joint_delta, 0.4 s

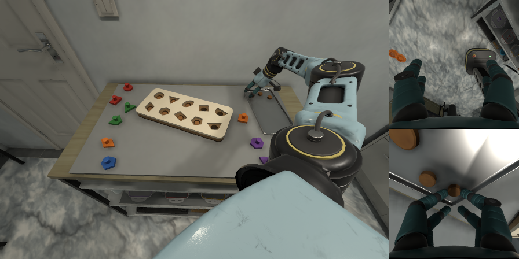R joints 72 87 -95 47 -56 59 35, 393 -718 38, 37 3 -93, -9 100 0, 20, tips 18 -18 131, 19 19 131, -19 14 130, -19 -15 130. L joints 156 86 -135 109 -79 108 -67, 382 421 247, 0 0 -100, 0 -100 0, 112, tips 19 66 131, 19 -66 131, -19 -66 131, -19 66 131. Torso joints 671. Base. Head -43 51. Camera 107 -52 546, 46 -43 -78, -68 -73 0

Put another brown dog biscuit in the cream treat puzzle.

R548571553665364526663485t500505499i500492498m500496499r500504499 L500501500500500501500500 B500500500
